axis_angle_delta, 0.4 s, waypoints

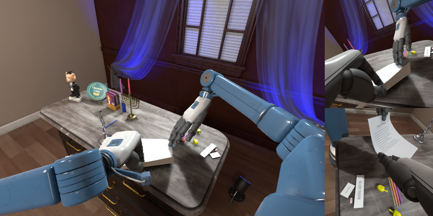R 653 -524 30, -28 -28 -92, -12 96 -25, 42, tips 79 148 106, 38 204 137, 6 218 145, -25 206 138, -57 175 121. L 506 -221 103, 22 -27 -94, -93 23 -28, 0, tips 23 -57 177, 23 -75 179, 9 -64 89, -14 -61 80, -31 -59 72. Camera 129 -208 567, 82 -19 -54, -20 -98 3

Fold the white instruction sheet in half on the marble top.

right position: -0.1 -0.2 -0.3; rotation: -0.97 0.23 0.03 2.2; gripper: 4.1; thumb: 0.0 0.0 0.0; index: 0.0 0.0 0.0; middle: -0.1 -0.2 0.2; ring: 0.0 -0.3 0.4; little: 0.0 0.0 0.0
left position: 2.7 -0.7 2.6; rotation: 0.26 0.97 0.00 17.3; thumb: 0.2 -3.1 -1.3; index: 0.6 3.1 -1.3; middle: 0.0 0.0 0.0; ring: 0.0 0.0 0.0; little: 0.1 0.1 0.0
